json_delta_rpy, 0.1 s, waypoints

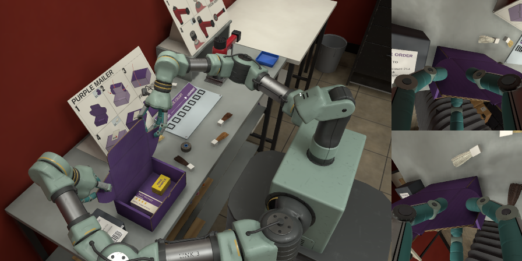R 579 -24 982, 0 50 -87, -76 -56 -33, 31, tips 0 -24 147, 20 12 147, -20 11 147. L 580 261 981, 0 -50 -87, 76 -57 32, 31, tips 0 23 147, 21 -12 147, -20 -12 146. Base. Camera 11 672 1849, 35 -62 -70, -87 -49 0

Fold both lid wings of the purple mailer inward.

{"right": {"position": {"x": -1.7, "y": 8.2, "z": 0.9}, "rotation": {"roll": -0.4, "pitch": 6.2, "yaw": -16.1}, "thumb": {"thumb_x": 0.0, "thumb_y": 0.3, "thumb_z": -0.1}, "index": {"index_x": 0.4, "index_y": -0.3, "index_z": -0.3}, "middle": {"middle_x": -0.3, "middle_y": 0.1, "middle_z": 0.1}}, "left": {"position": {"x": -2.3, "y": -7.7, "z": 0.5}, "rotation": {"roll": 0.7, "pitch": 6.0, "yaw": 16.5}, "thumb": {"thumb_x": 0.0, "thumb_y": 0.1, "thumb_z": 0.0}, "index": {"index_x": -0.4, "index_y": 0.6, "index_z": -0.7}, "middle": {"middle_x": -0.3, "middle_y": -0.3, "middle_z": 0.1}}, "base": {"forward": 0.1, "left": -0.6, "turn_left": 0.0}}
